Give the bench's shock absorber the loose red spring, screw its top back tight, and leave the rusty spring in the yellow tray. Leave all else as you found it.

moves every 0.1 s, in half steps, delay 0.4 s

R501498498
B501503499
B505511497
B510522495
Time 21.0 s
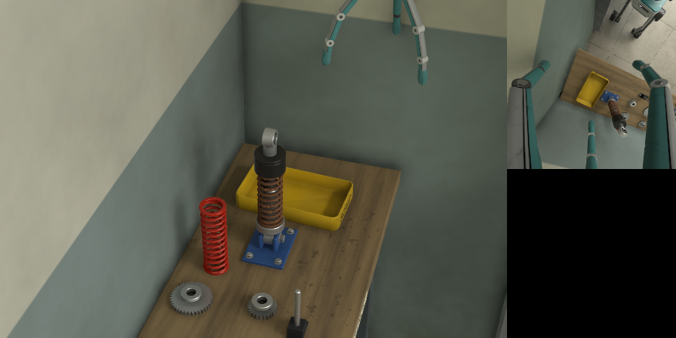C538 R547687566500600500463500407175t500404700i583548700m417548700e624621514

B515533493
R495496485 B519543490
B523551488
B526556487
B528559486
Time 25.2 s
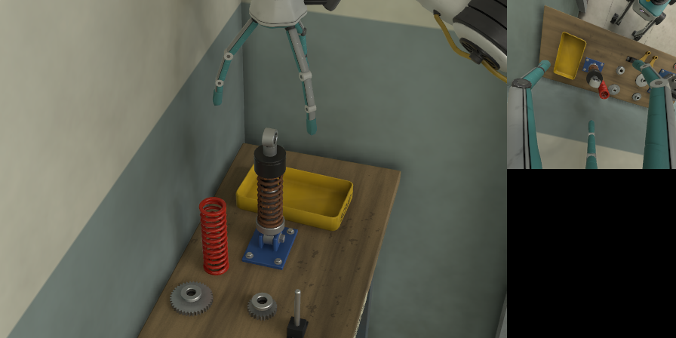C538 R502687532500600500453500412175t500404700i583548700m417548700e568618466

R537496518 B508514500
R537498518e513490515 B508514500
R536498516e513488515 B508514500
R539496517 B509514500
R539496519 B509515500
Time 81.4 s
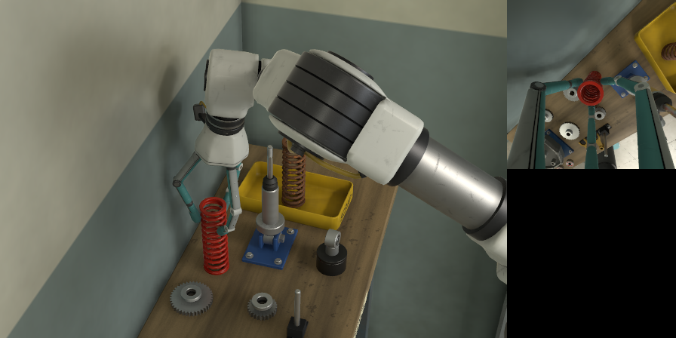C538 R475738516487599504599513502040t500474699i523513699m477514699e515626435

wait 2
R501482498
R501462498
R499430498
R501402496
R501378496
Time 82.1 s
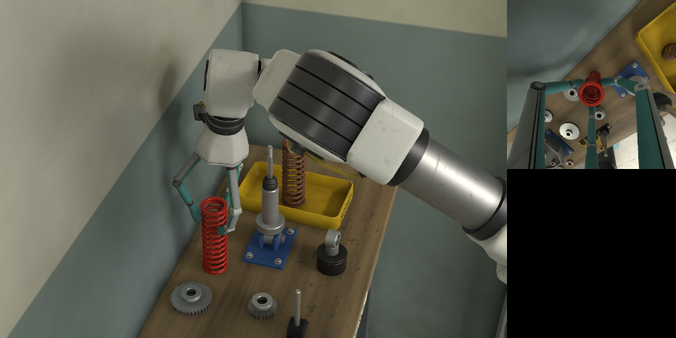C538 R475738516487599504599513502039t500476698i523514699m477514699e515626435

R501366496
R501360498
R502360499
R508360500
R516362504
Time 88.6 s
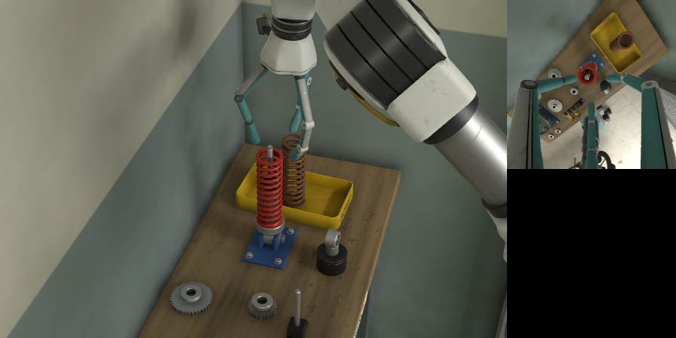C538 R505704526494600502600506500068t500459699i535520699m465520699e530609437

R540610480498502494500
R522622489
R509620495
R505612496
R503588497
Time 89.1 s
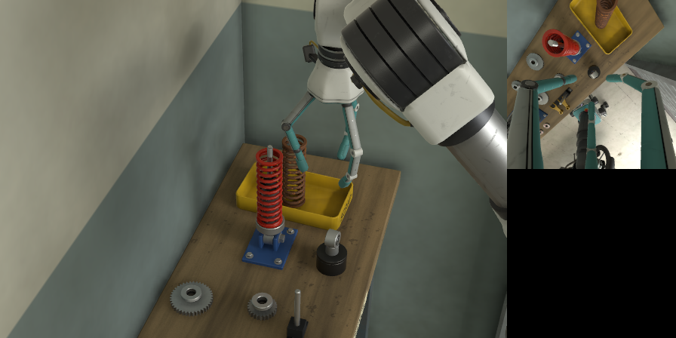C538 R524714518499600501600501496068t500459699i535520699m465520699e533606431

R501564496
R501536496
hold
hold
hold
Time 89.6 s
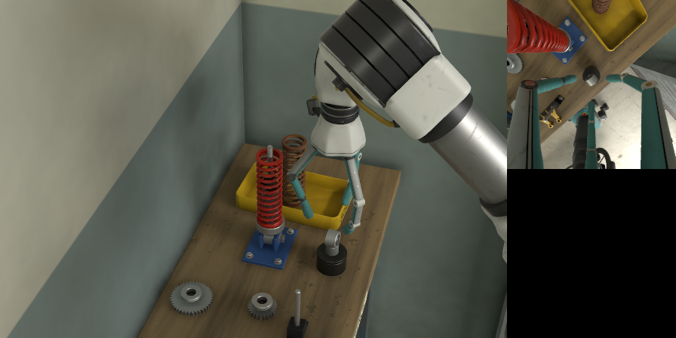C538 R526737517500600500600500496068t500459699i535520699m465520699e528611440

hold
R499510498
R499526498
R501550498
R501566498
R501574498
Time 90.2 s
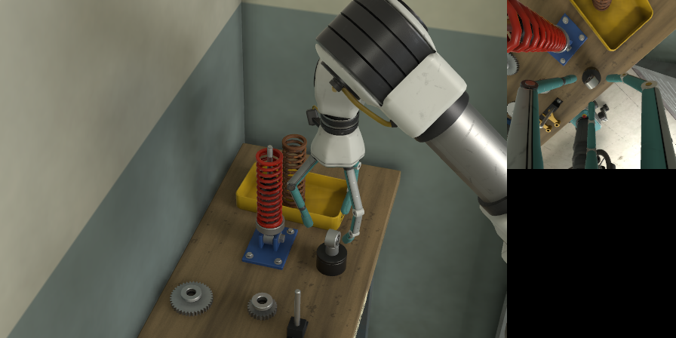C538 R526741517500600500600500496068t500459699i535520699m465520699e528612442

R501574498
R501564498
R501550498
R501528498
R501512498
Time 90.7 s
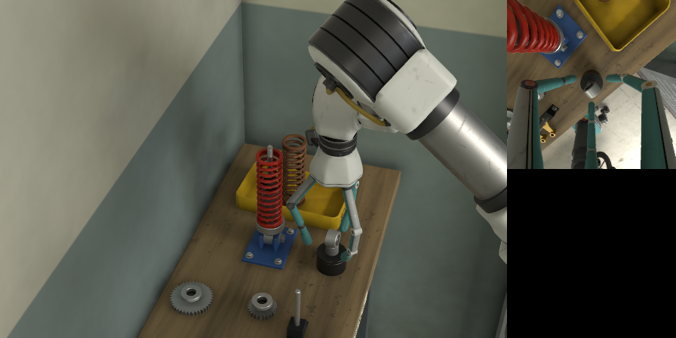C538 R526753517500600500600500496068t500459699i535520699m465520699e526616448

hold
Rt500502500i498499500m502499500
Rt500504500i496498500m504498500
Rt500504500
Rt500504500i496498500m504498500
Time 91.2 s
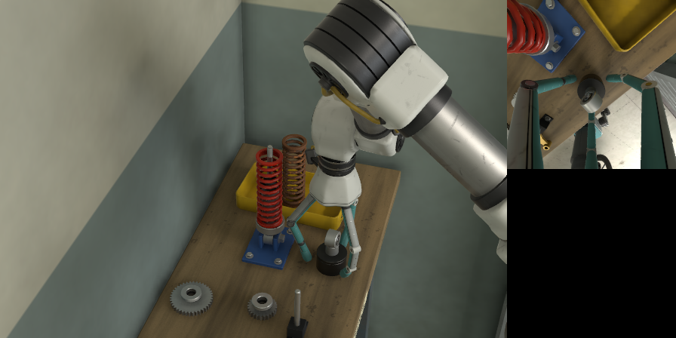C538 R526761517500600500600500496068t500459699i535520699m465520699e525619454

Rt500504500i496498500m504498500
Rt500504500i496498500m504497500
Rt500504500i496498500m504497500
Rt500504500i496498500m504497500
Rt500499500i496498500m499500500
Rt500508498i489493497m512493497
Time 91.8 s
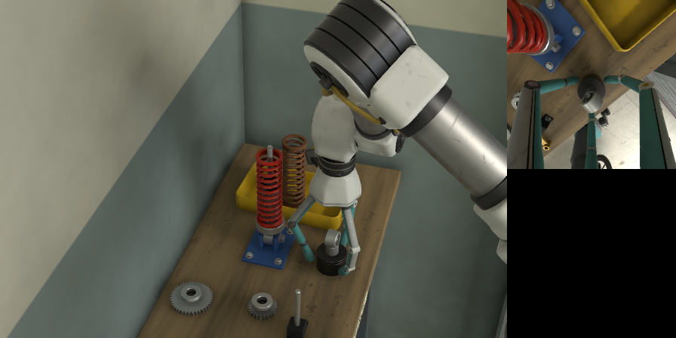C538 R526761517500600500600500496056t500465699i530517699m470518699e525619454

Rt500519495i476486492m525485492
Rt500528492i467481487m536480486
hold
hold
R501480498i467481487m534479486
R501460498
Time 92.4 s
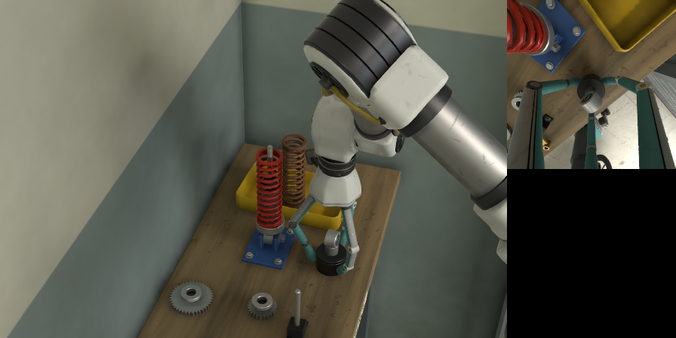C538 R526761517500600500600500496048t500469699i525515699m473515699e525619454

R501428498
R501398496
R501376496i467482487m533478486
R501364496
R501360498
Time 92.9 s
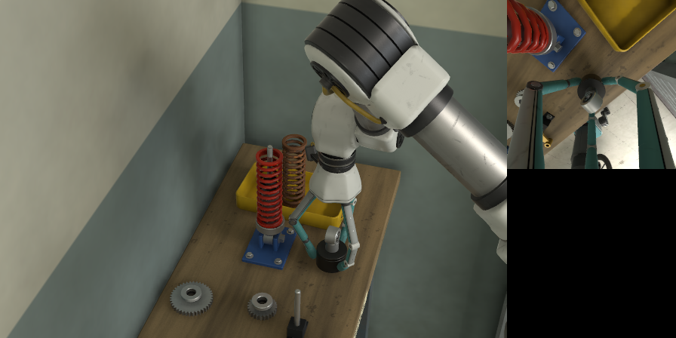C538 R526758517500600500600500496047t500470698i525514699m474516699e525619453

R499358498500498500500
R496360499500490500500
R490368503500482500500
R485388505499470498500
R478412509498462499500
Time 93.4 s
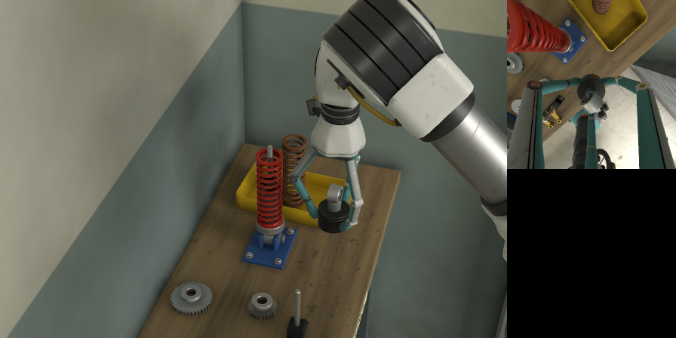C538 R526733517500600501600500496047t500470698i525515699m474515699e529610440

R474434510498454499500
R472450511500452500500
R474460510500452500500
R473468508501452502500
R473474508501452502500
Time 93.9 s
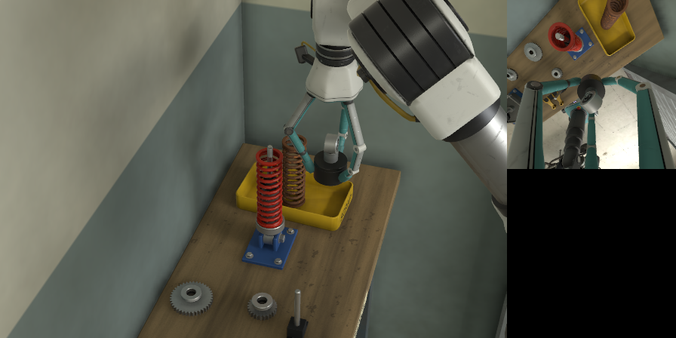C538 R523709518500600500599500514046t500470698i525515699m474515699e535604432

R472478511501452502500
R474480510500454500500
R472482511500454500500
R471486509500452500500
R471486509500452500500
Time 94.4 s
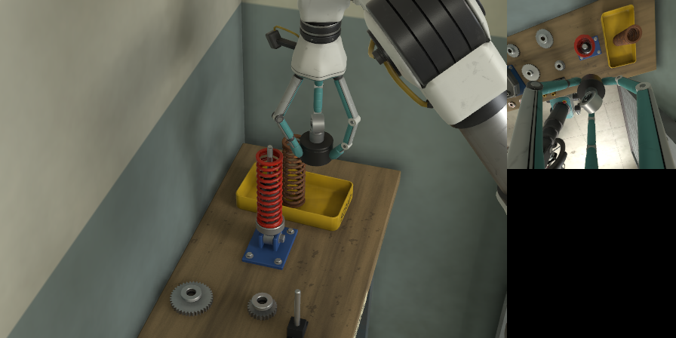C538 R517703521500600500588500547046t500470698i525515699m474515699e539601435

R473488508500452500500e501504529
R473490508501452502500e486514523
R473492508501452502500e484516522
R473492508501452502500e492512528
R472492511500452500500e502508535
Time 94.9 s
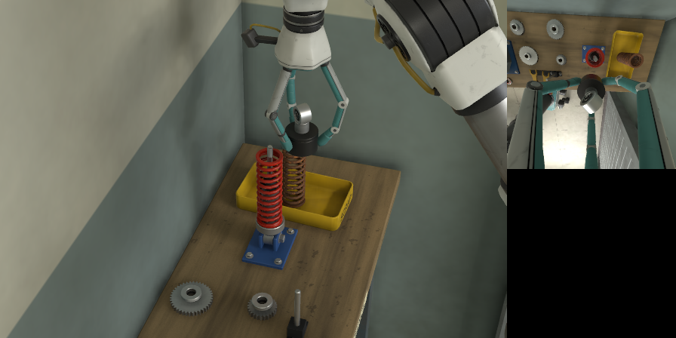C538 R511700524500600500567500575046t500470698i525515699m474515699e542600440

R474494510500452500500
R472498511500452500500
R474502510500454500500
R477510507500460500500
R483516505502470501500
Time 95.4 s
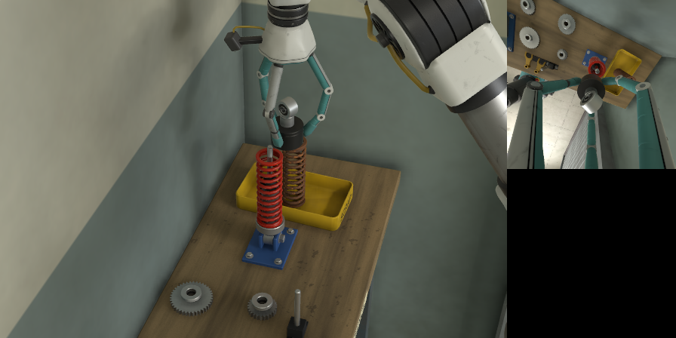C538 R506699526500600500540500592046t500470698i525515699m474515699e541602443

R490514501501482502500
hold
R501498496500496500500m533477486
hold
hold
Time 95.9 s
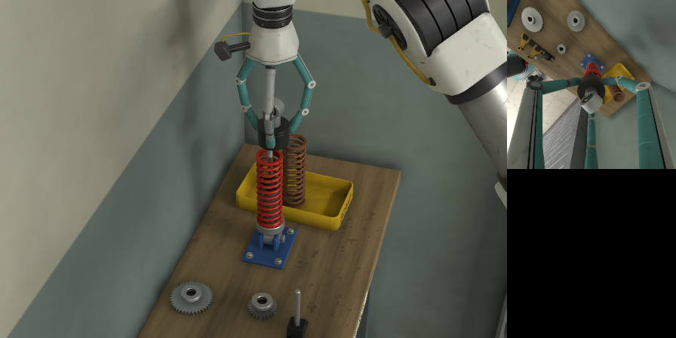C538 R500702529500600500509500600046t500470698i525515699m474515699e542603450

R506504494503500510500
R512514492505500517500
R514522492507500523500
R513524494506500521500
R505520496
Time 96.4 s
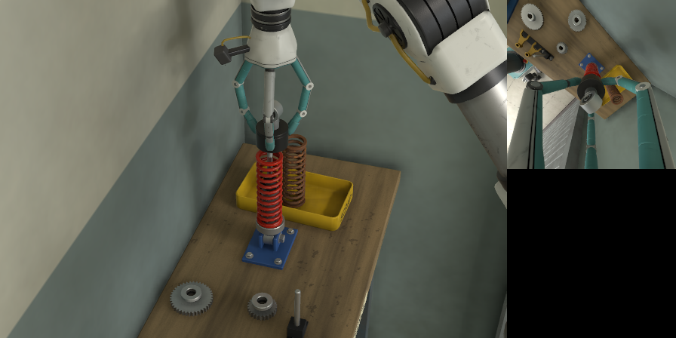C538 R499703529500600500506500600046t500470698i524515699m473515699e542603451

R499514498
R493506498m535479486
R491502499
R489498499
R490496501501500496500
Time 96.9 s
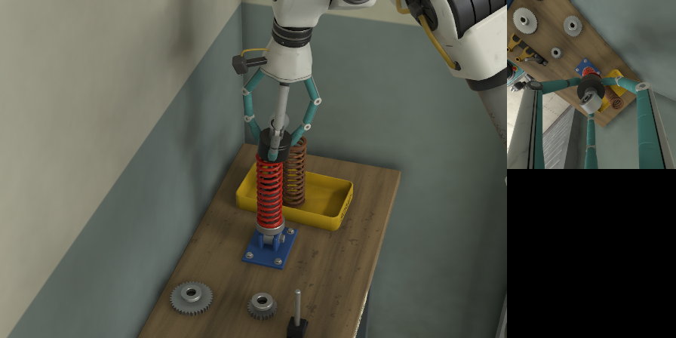C538 R500708529487599503506497600046t500470698i524515699m473515699e549598450

R492498500500500492500
R492498500495500485500
R493500498495500483500
R495500497494500481500
R499500496
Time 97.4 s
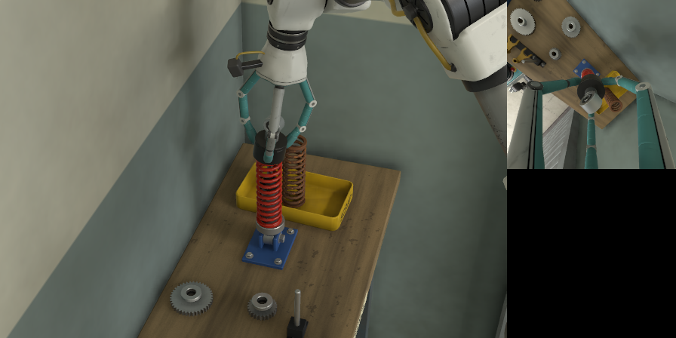C538 R499709529488599504506497600046t500470698i524515699m473515699e548599451

R503500495500500492500
R505504496
R503506497
R501510498
R501510498
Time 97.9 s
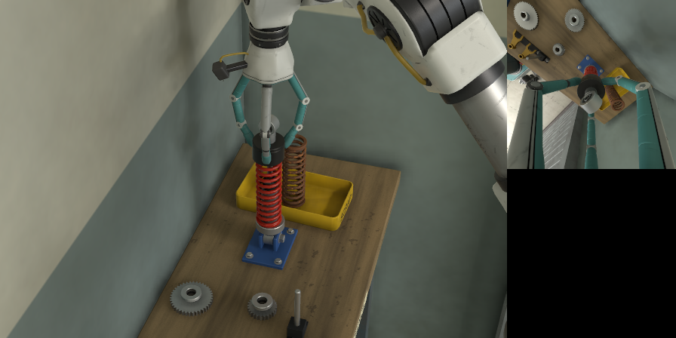C538 R498710529499600500506500600046t500470698i524515699m473515699e541604452

hold
hold
hold
R501496496
hold
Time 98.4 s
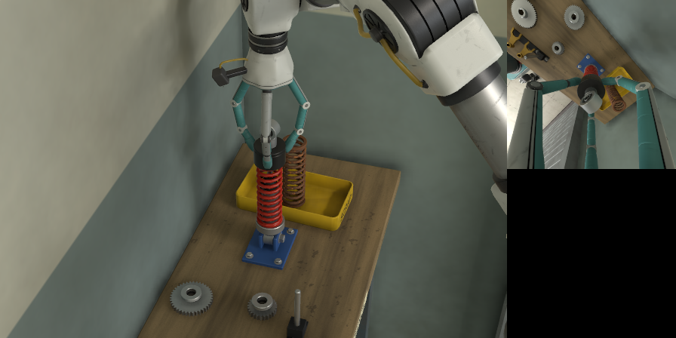C538 R498712529500600500506500600046t500470698i524515699m473515699e540605453

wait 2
R501500498500492500500
R501506498500484500500
R501510498500478500500
R501510498500476500500t499526493i469481488
R501506496
R501504496500496500500
R501500498500528500500
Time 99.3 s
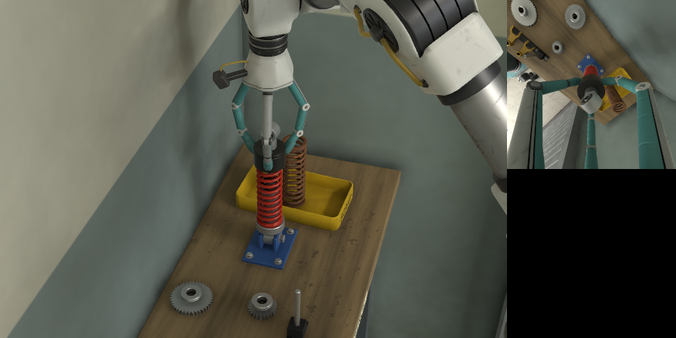C538 R498713529500600500503500600046t500470698i524515699m473515699e540605453

R501502498500564500500
R501502498500600500500
R501500498500624500500
R501500498500638500500
R501500498500642500500
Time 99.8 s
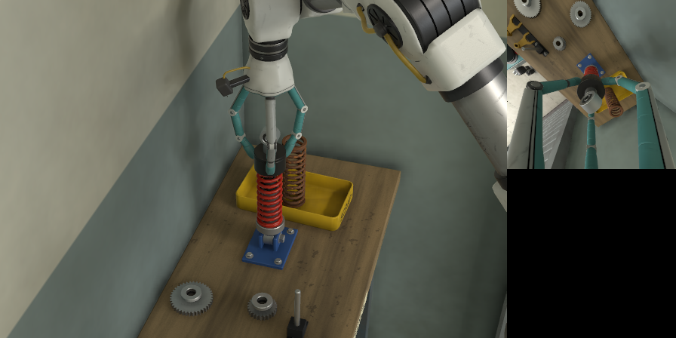C538 R499715529500600500496500600046t500470698i525514699m474515699e540605455

R501500498500644500500t499526493m533477486
R503500497502644499500
R503502497502644499500
R503500495502644499500
R503500495500644500500
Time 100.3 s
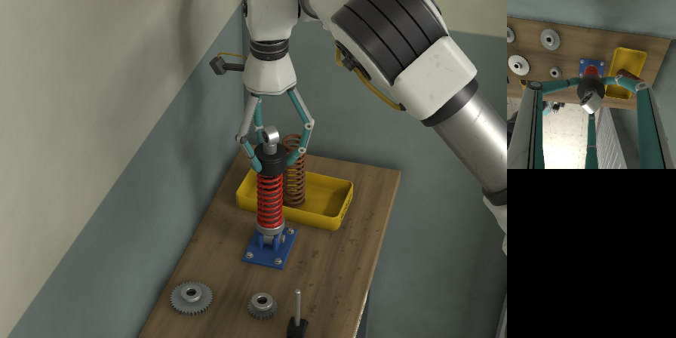C538 R499715529500600500572500570046t500470698i525514699m474516699e530611447

R503502495500644500500t499526493i468483488m533477486e460548487
R503500495500646500500e477530499
R503500495500646500500e490514503
R501500496500644500500e494510506
R501500496500644500500e499504509
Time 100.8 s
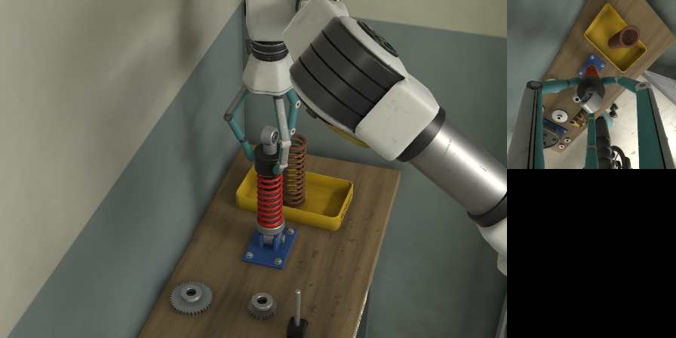C538 R499715529500600500597500474046t500470698i525514699m474515699e520621441

R500500494500644500500e495508510
R500500494500644500500e497506509
R500502494500644500500e499504509
R498500494500644500500e499504509
R499500496500644500500e501502510
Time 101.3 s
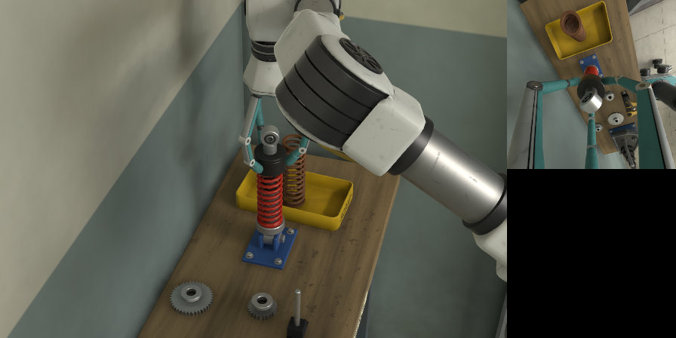C538 R499715529500600500527500404046t500470698i525514699m474515699e517624439

R499500496500644500500e502500512
R499500496500644500500e497506509
R499502496500644500500t499526493i468484489m534476486e494510508
R499502496500642500500e492514507
R499500496500642500500i469484488m532477486e497506511
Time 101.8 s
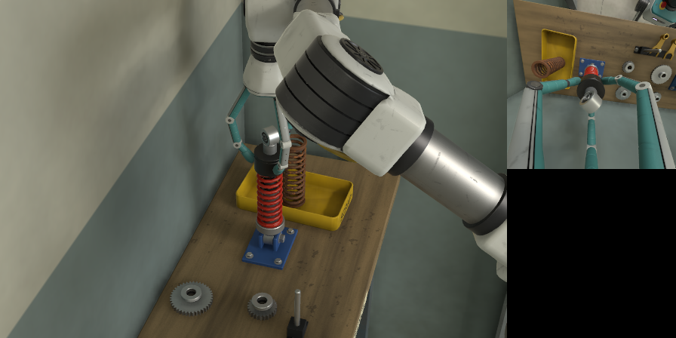C538 R499715529500600500431500428046t500470698i525514699m474515699e517624439

R499500498500644500500e497508509
R499500498501642502500e499504511
R499502498501630502500e492514509
R499500498501612502500
R499500498500574500500
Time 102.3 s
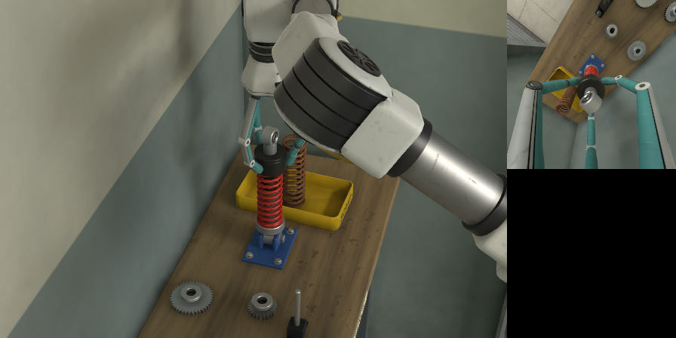C538 R499715529500600500401500512046t500470698i524514699m473515699e517625439

hold
R501500498500514500500
hold
hold
Rt499526493i470483489m534478487
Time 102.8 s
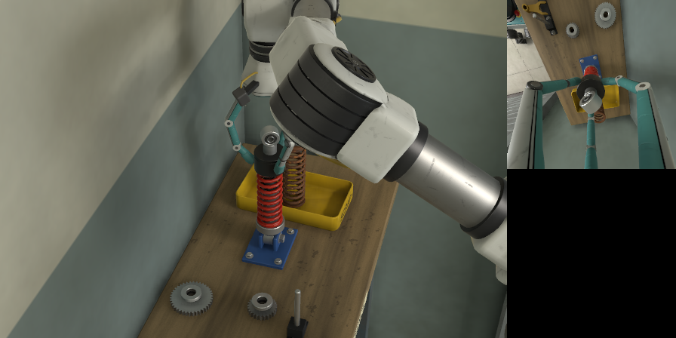C538 R499715529500600500454500589046t500470698i524515698m473514699e515627438

Rt499513497i485491496m518489495
R501500498500498500500t500499500i499500500m500500501
R501498498i501500500m499500500
R503496497t500499500i501501500m499500500
R503494497500494500500t500499500i501501500m499500499
R503494497500490500500t500498500i502501500m498501500
R501496498500470500500t500497500i502501500m498501500e510488512
R501496498500444500500t500498500
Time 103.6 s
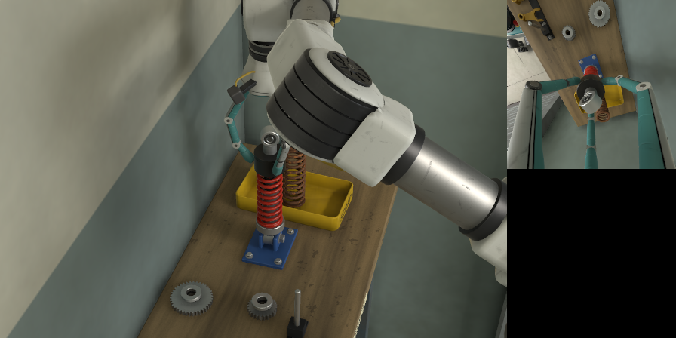C538 R499715529500600500460500592050t500468698i525515699m471515700e515628438

R501496498500412500500i503501500m499501500
R501496498500386500500e527468521
R501498496500370500500t500499501i503501500m499501500
R501498498500362500500m500501500e542456527
R501496496500358500500t500499501
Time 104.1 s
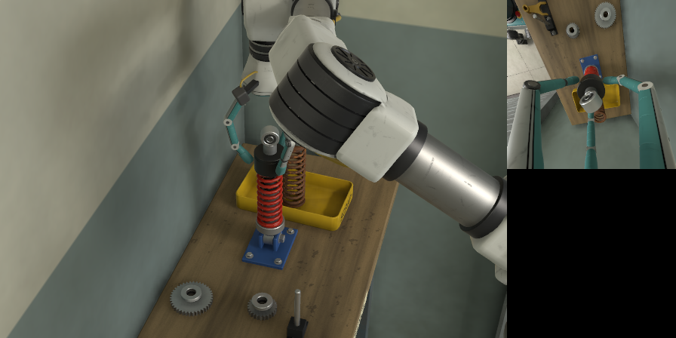C538 R499715529500600500447500585056t500465698i528517699m469517699e516626439

R501496498500358500500
R501496498500358500500e548460542
R501498498500358500500i500500501
R499496498501358502500e541472538
R499496496500358500500e525486528
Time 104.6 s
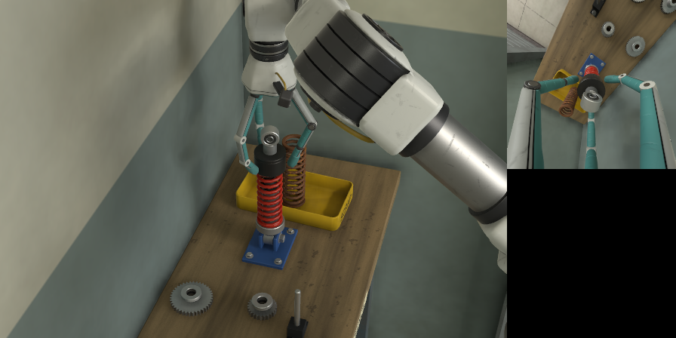C538 R499715529500600500401500511060t500464700i531518699m468518699e523617442

R499496496500358500500e509498516
R501498496500358500500e502502512
R501498496500358500500e499504509
R501498496500358500500e496506507
R501498498500358500500e496506507
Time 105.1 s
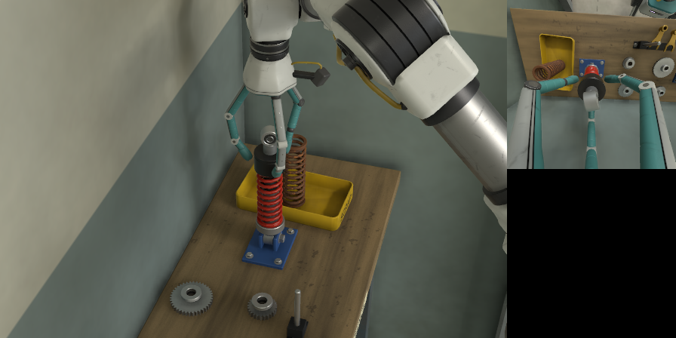C538 R499715529500600500432500427060t500463700i532518700m468518699e532610448

R501498498500358500500e499504511
R501496498500358500500e499504509
R501496496500358500500e501502510
R501496498500358500500e499504509
R501498496500358500500e498506507
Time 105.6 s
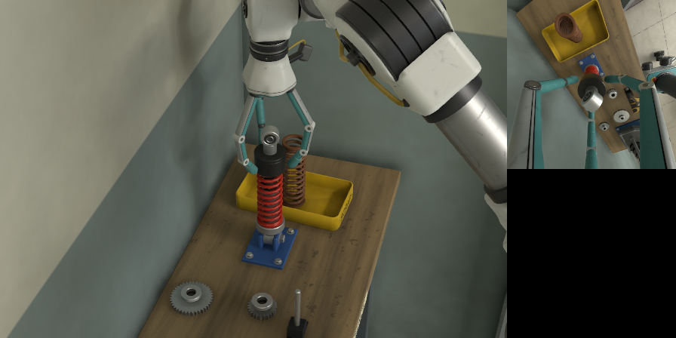C538 R499715529500600500527500404060t500463700i531518700m468518699e533609449

R501498498500358500500e498506507
R501498498500358500500e495508506
R501496498501358502500e499504509
R501496498501358502500e502502512
R501496498500358500500e504500513
